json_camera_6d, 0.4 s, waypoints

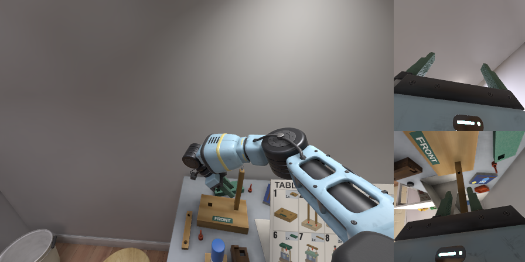R 134 234 653, 69 69 23, 12 -42 90, 36. L -553 -287 288, -26 -43 87, -91 41 -7, 110. Base. Camera 655, 0 -89 -46
{"right": {"position": [0.134, 0.234, 0.653], "rotation": [-0.713, 0.591, 0.377, 0.124, -0.423, 0.897], "gripper": 0.036}, "left": {"position": [-0.553, -0.287, 0.288], "rotation": [0.327, 0.804, 0.497, -0.909, 0.411, -0.068], "gripper": 0.110}, "base": [0.000, 0.000, 0.000]}

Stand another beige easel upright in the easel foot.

{"right": {"position": [0.106, 0.188, 0.582], "rotation": [-0.750, 0.659, -0.054, -0.169, -0.112, 0.979], "gripper": 0.036}, "left": {"position": [-0.553, -0.286, 0.289], "rotation": [0.323, 0.805, 0.498, -0.911, 0.406, -0.065], "gripper": 0.110}, "base": [0.000, 0.000, 0.000]}
